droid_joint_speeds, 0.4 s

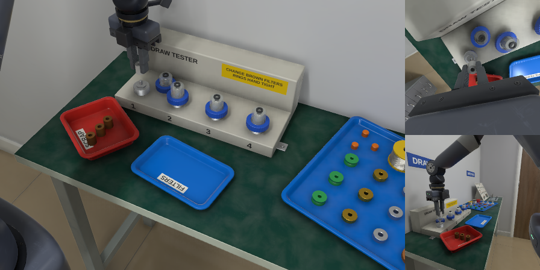R joints -11 54 66 0 60 -167, 605 106 114, 0 0 -100, -4 -100 0, 19. Torso joints 537. Base. Camera -19 -460 722, 60 37 -71, 53 -85 0

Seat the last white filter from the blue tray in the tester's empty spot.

[-0.02, 0.07, -0.04, 0.00, -0.02, -0.01, 0.85, 0.000, 0.000, 0.000, 0.000]
